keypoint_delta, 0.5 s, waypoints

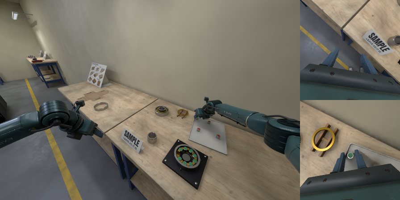R 363 483 599, -4 83 55, 100 0 6, 30. L -266 368 329, 8 90 43, 99 -1 -16, 68. Base. Head -1 29. Camera 516, 0 49 87, 100 0 0

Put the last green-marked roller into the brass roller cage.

R501500500512500500484500500 L501500500 B500500500
